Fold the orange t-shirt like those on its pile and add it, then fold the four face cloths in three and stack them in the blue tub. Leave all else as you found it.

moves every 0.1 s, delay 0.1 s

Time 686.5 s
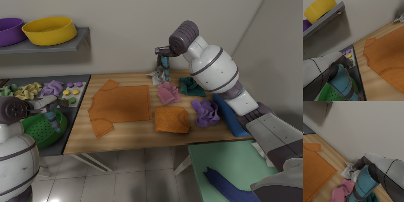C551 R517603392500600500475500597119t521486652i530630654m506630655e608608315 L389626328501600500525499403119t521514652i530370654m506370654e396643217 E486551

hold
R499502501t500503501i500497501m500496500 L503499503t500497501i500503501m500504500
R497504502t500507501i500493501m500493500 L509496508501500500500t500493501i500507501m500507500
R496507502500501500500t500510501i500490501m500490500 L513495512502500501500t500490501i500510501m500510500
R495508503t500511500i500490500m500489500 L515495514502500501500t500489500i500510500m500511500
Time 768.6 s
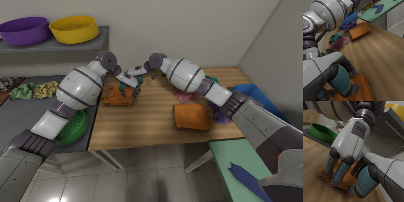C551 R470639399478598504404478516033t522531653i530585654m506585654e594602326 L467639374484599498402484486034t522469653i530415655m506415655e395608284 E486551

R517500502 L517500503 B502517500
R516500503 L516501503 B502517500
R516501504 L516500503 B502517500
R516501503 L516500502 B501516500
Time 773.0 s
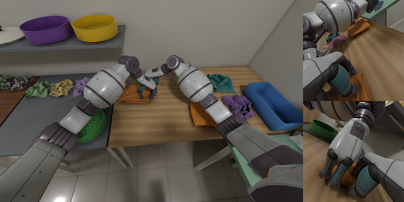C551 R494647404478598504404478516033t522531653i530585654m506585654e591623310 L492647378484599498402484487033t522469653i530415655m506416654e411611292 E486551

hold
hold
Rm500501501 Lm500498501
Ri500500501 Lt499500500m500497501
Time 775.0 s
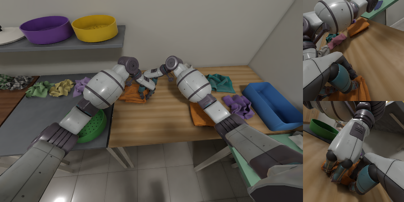C551 R492647404478598504404478516008t522538654i530568656m505566656e590623310 L491648379484599498402484487005t520461654i530436655m505435655e410611292 E486551

Rt503531489i498475491m501491494 Lt502483495i499511496m501505497
Rt504540483i498471487m501487493 Lt504470490i498519492m501509495
Ri497475488 Lt505462484i498525488m501512494
hold
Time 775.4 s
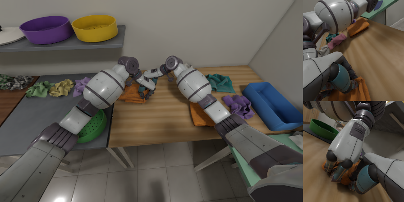C551 R492647404478598504404478516002t521540654i530562655m505564654e590623310 L491648379484599498402484487000t519457653i526437655m505437654e410611292 E486551

Li502525488
Rm502488494 Li499525488
R500502501 Lt506464485m502511495
R500500501t504539484 L499499500
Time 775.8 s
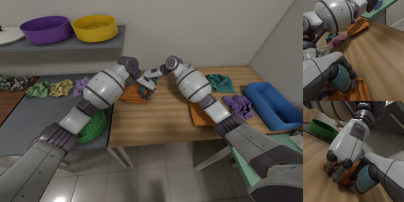C551 R492647404478598504404478516002t522541654i531563655m505565654e590623310 L491648379484599498402484487000t520456653i530438655m505437654e410611292 E486551

R500497501 L499496499
R500494500 L499493499500500499500
R500491500 L499491499500500498500
R500487500 L499487499
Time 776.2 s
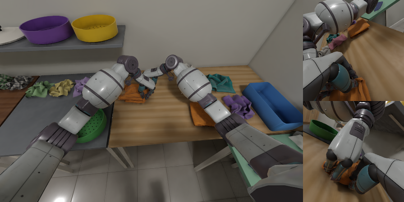C551 R492645403478598504404478516002t522541654i531562655m505565654e590622310 L490645378486599498402485487000t520456653i530437655m507437654e409610291 E486551

R500484500 L499485499500500498500
R500484500 L500484499
R500484500 L500485499500500498500
R500485500 L500485500
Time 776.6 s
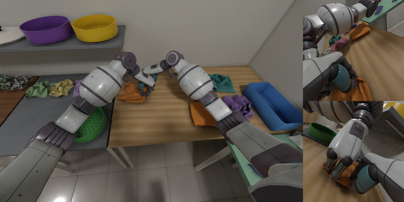C551 R492638403479598504404478516002t522541654i531562655m505565654e591620312 L490639378488599499402488487000t520456653i530437655m507437655e408609292 E486551

R500487500 L499487500500500499500
R500490500 L499490499500500499500
R500492500 L500493499
L500496499500500499500
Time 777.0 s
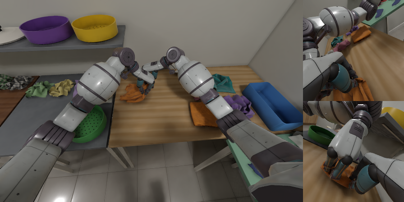C551 R492633403479598504404478516002t522541654i531562655m505565654e591619313 L490634378489599499401489487000t520456653i530437655m507437655e408608293 E486551

hold
L500500500
R500500500
hold
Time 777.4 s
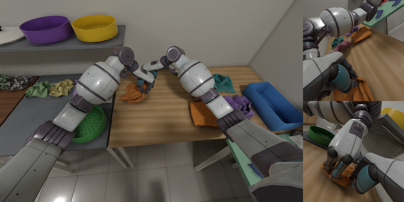C551 R492633403479598504404478516002t522541654i531562655m505565654e591619313 L490634378490600499401490487000t520456653i530437655m507437655e408608293 E486551

hold
R501495499 L501495498500500499500
R503489497 L502490497500500498500
R504485496 L502486496500500497500
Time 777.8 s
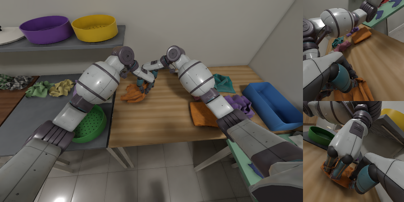C551 R492631402479598504404478516002t522541654i531562655m505565654e592618314 L491632377492600499401491487000t520456653i530437655m507437655e407608292 E486551

R504486496500500501500 L502486495500500497500
R503485496 L503485494500500497500
R504485495 L504484494500500497500
R505483493 L505483493500500497500
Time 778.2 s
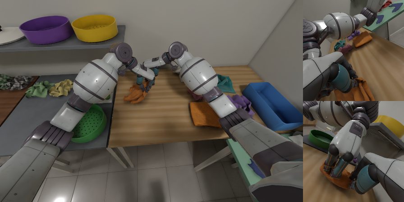C551 R494624401478597504404477516002t522541654i531562655m505565654e594617314 L492625375496600500401496487000t520456653i530437655m507437655e406608292 E486551

R506481492500500501500 L505481492500500496500
R507480491 L506480490500500495500
R508479489500500501500 L507479489501500495500
R509478487 L509478487501500495500
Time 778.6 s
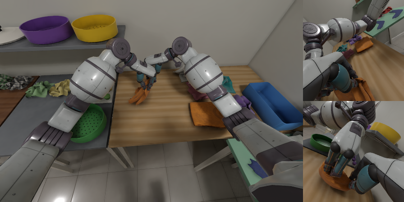C551 R497616397477597505404476516002t521541654i531562655m505565654e598615313 L495617371502600501401502487000t520456653i530437655m507437655e406608291 E486551

R511477485500500501500 L510477485500500495500
R513475482 L511476482500500495500
R514474479500499502500 L513475478500500494500
R516473476 L515474475500500494500
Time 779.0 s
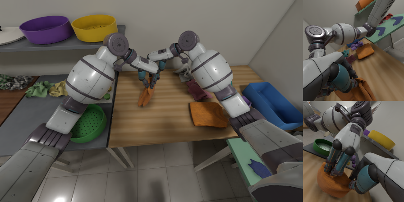C551 R502605389475597505405474516002t521541654i531562655m505565654e605614311 L500606364510599502401510486000t520456653i530437655m507437655e405609290 E486551

R518475474499500501500 L517476473500500494500
R520478474499500501500 L520478474501500494500
R522482475 L522482475500500494500
R525486477500499501500 L525486477500499496500
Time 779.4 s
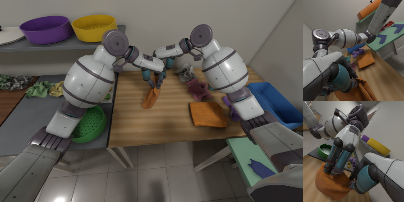C551 R510596378474596505405473516001t521541654i531562655m505565654e614612306 L508597353518598503403519486000t520455653i530437655m507437655e407612289 E486551

R528488479500498501500 L528489478500498498500
R532490481499498501500e523497482 L531491480500497498500
R535491483 L534491482500496498500e508495509
R537493485499498500500 L538492485500496499500e499482515
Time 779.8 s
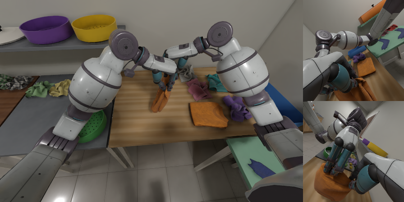C551 R523592370472596505405472514001t521541654i531562655m505565654e625610298 L521593344521598504404521482000t520455653i530437655m507437655e412613291 E486551

R538493487 L539492487500497499500e497475519
R539494489499498501500 L539495488500498499500e509484516
R540496490 L539496489500497499500e521495513
R540496492 L540496491500497498500
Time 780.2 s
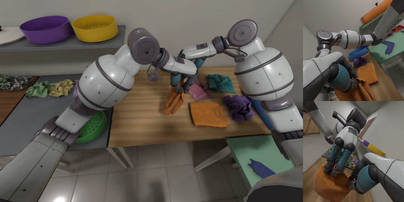C551 R539589365471596504405471512001t521541654i531562655m505565654e635607289 L538590339521598505405522478000t520455653i530437655m507437655e416606298 E486551

R538497493500499500500 L539497492
R535497494 L536498493501498499500
R533498495 L533497494501497499500
R531499496499499500500 L531498495
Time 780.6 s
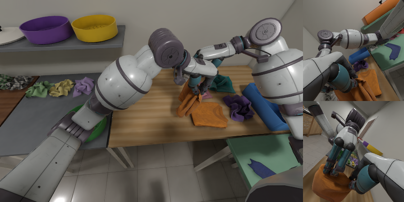C551 R554588362471596504405471511001t521541654i531562655m505565654e642605280 L553589336523597506406523474000t520455653i530437655m507437655e428606302 E486551

R529499497 L529499496500498499500
R527499498500498500500 L527500497
R525500498 L525500497501499499500
R523500498 L524499497501499499500e512490509
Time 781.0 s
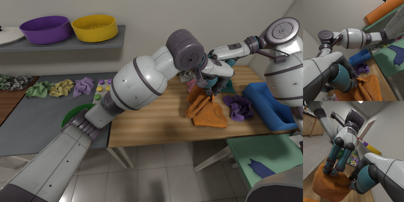C551 R566587360470595504405470509001t522541654i531562655m505565654e646604275 L565588335523597507407524472000t520455653i530437655m507437655e437605304 E486551

R521500498 L521500497e504483512
R513499499 L513499499500499500500e500486509
hold
hold
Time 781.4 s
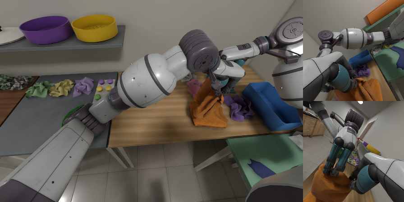C551 R571587360470595503405470509001t522541654i531562655m505565654e647603273 L571588334523597507407524471000t520455653i530437655m507437655e439600308 E486551

hold
hold
hold
hold
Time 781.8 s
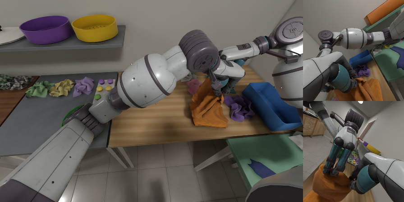C551 R571587360471596503405470509001t522541654i531562655m505565654e647603273 L571588334523597507407524471000t520455653i530437655m507437655e439600308 E486551

R500500500
hold
hold
hold
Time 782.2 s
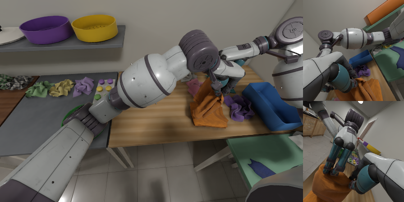C551 R571587360471596503405470509001t522541654i531562655m505565654e647603273 L571588334523597507407524471000t520455653i530437655m507437655e439600308 E486551

hold
hold
hold
hold
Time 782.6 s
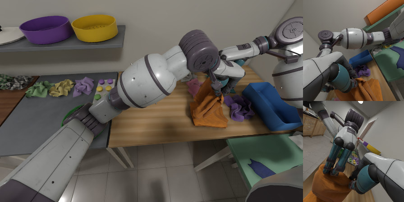C551 R571587360471596503405470509001t522541654i531562655m505565654e647603273 L571588334523597507407524471000t520455653i530437655m507437655e439600308 E486551

hold
hold
hold
hold
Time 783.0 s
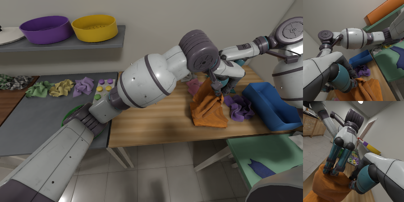C551 R571587360471596503405470509001t522541654i531562655m505565654e647603273 L571588334523597507407524471000t520455653i530437655m507437655e439600308 E486551

hold
hold
hold
hold
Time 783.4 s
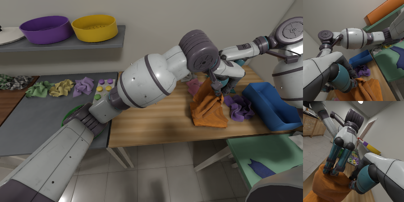C551 R571587360471596503405470509001t522541654i531562655m505565654e647603273 L571588334523597507407524471000t520455653i530437655m507437655e439600308 E486551

hold
hold
hold
Re496504502
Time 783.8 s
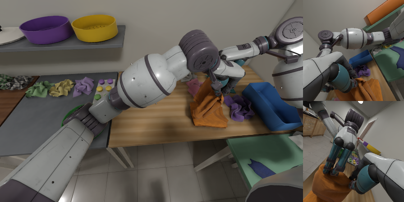C551 R571587360471596503405470509001t522541654i531562655m505565654e647603273 L571588334523597507407524471000t520455653i530437655m507437655e439600308 E486551

Re488513506
Re480520509
Re477522511
Re476521512
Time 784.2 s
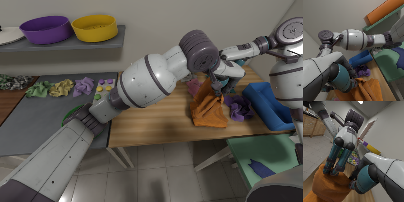C551 R571587360470595503405470509001t522541654i531562655m505565654e640611276 L571588334523597507407524471000t520455653i530437655m507437655e439600308 E486551

Re477518511
hold
hold
hold
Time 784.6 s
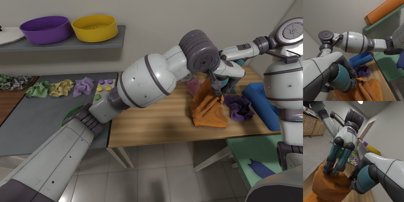C551 R571588360470595503405470509001t522541654i531562655m505565654e634616278 L571588335523597507407524471000t520455653i530437655m507437655e439600308 E486551

hold
hold
hold
hold
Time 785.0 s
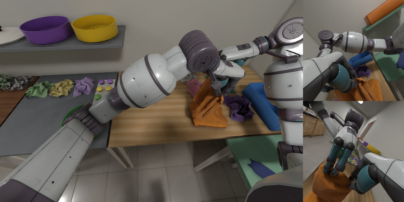C551 R571587360471596503405470509001t522541654i531562655m505565654e634615278 L571588335523597507407524471000t520455653i530437655m507437655e439601308 E486551

hold
R507500500e510493495 L507500500e498491506
R514500500e519486490 L514500500500500499500e498481512
R519500500e517487490 L518500500e499475514
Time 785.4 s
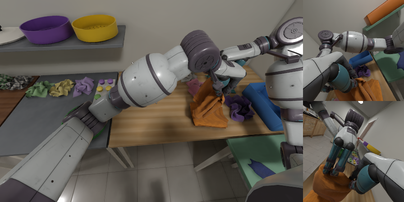C551 R574587360471596503405471509001t522541654i531562655m505565654e639612276 L574588335524597507407525471000t520455653i530437655m507437655e439596310 E486551

R519500500 L518500499501500499500e500475513
R518500501 L518499500e501474512
R518500501500500501500e512490491 L518500500e503474512
R520499500e520483487 L519500500500500499500e505474512
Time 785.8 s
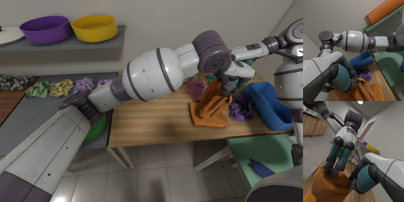C551 R582587360470595503405470509001t522541654i531562655m505565654e643609273 L582588335524597508408526472000t520455653i530437655m507437655e439585316 E486551

R522500499e516486489 L520500500e506475511
R523499500 L522499500500500498500e508474511
R522500501 L523500500e510473510
R523501501500500501500 L523501500e512473509
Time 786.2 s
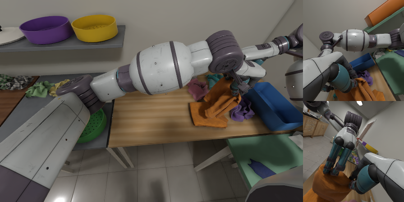C551 R591587360469595503405469509001t521541654i531562655m505565654e647605270 L591588335526596508408527471000t520455653i530437655m507437655e443574320 E486551

R526500500e512488491 L524499500501500499500e515471509
R529501500e518481487 L527500499e517467509
R531500500500500500500e514484490 L530500500500500499500e520461509
R531500500500500501500e506493494 L531500500500500498500e523465506
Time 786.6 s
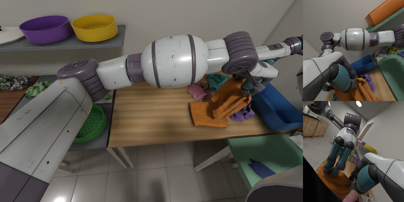C551 R603587360468595504406468509001t522541654i531562655m505565654e652600265 L603588335526596508408528472000t520455653i530437655m507437655e450559324 E486551

R529502500500500501500e508491492 L528503501e523483503
R500500501500500500500 L499500501500500500500e499501500
R501500500t504539484
hold
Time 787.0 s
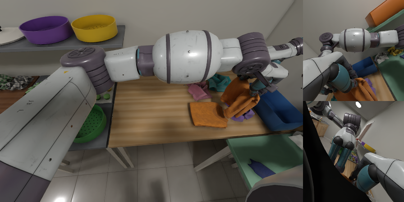C551 R606588360467594503406467510001t521541654i531562655m505565654e652600265 L605589335527596508408528471000t520455653i530437655m507437655e452556325 E486551

hold
Rm502487494
hold
hold
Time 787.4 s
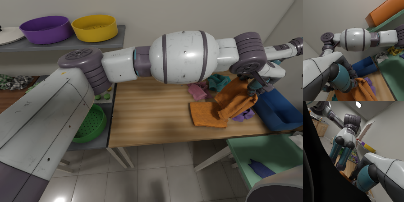C551 R606588360467594503406467510001t522541654i531562655m505564655e652600265 L606589335527596508408528472000t520455653i530437655m507437655e453556325 E486551

hold
hold
hold
hold
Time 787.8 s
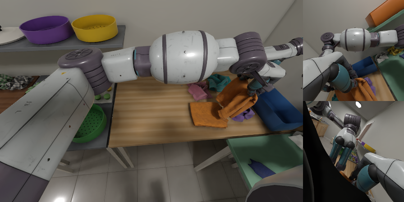C551 R606587360467595503406467510001t522541654i531562655m505564655e652600265 L606588335527596508408528472000t520455653i530437655m507437655e453556325 E486551

hold
hold
R500500500
hold
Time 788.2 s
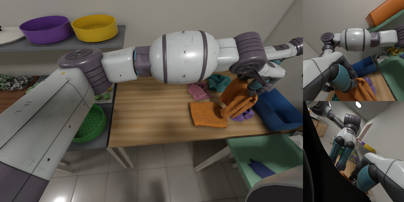C551 R606587360467595503406467510001t522541654i531562655m505564655e652600265 L606588335527596508408528472000t520455653i530437655m507437655e453556325 E486551

hold
hold
hold
hold
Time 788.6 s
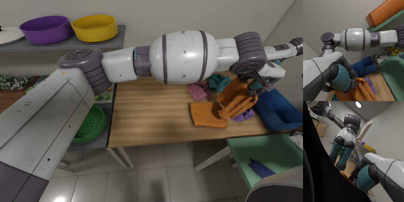C551 R606588360467594503406467510001t522541654i531562655m505564655e652600265 L606588335527596508408528472000t520455653i530437655m507437655e453556325 E486551

hold
hold
hold
hold
